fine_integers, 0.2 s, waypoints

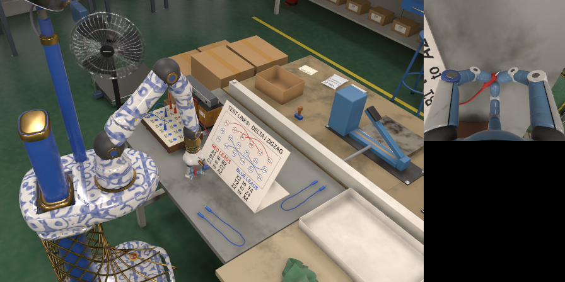R 395 75 20, 1 -1 -100, -98 21 -1, 12, tips 0 -15 132, 11 8 132, -11 7 131. Base. Camera 55 -1206 1359, 24 72 -65, 95 -30 1
39509,7510,2038,-19674,24421,-187,1179,0,-1498,13209,1148,772,13172,-1067,721,13127,0,0,0

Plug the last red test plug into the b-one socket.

39085,8562,5232,-19492,24198,-216,0,0,-1138,13003,886,400,12948,-866,329,12902,-23,5,0
